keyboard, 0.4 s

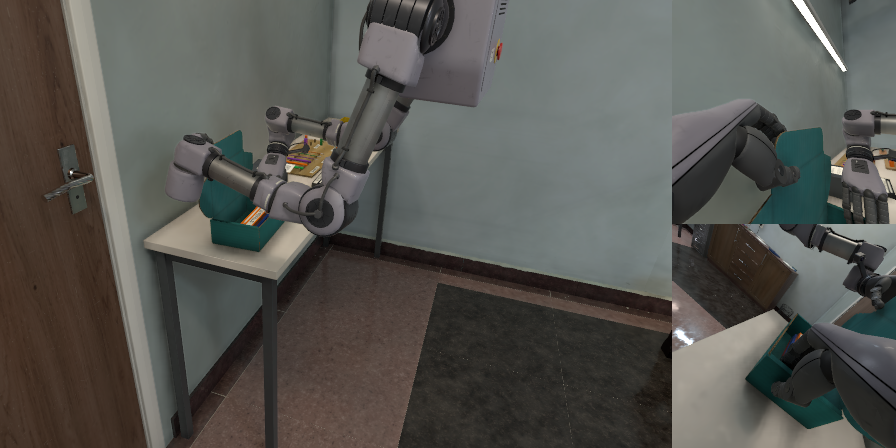R -149 571 1256, -3 98 -17, -14 -17 -98, 10, tips 15 33 125, 21 58 126, 5 58 125, -11 55 122, -31 61 109. L -287 392 1116, 25 49 84, 51 67 -54, 36, tips 15 -21 125, 23 -72 125, 5 -72 126, -13 -73 122, -34 -73 109. Base. Camera 624, 2 45 89, 100 -5 0

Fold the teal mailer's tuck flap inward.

R> x6 thumb 0 1 -1 index 0 -2 0 middle 0 -4 0 ring -1 -4 0 little 1 -6 0 L> x1
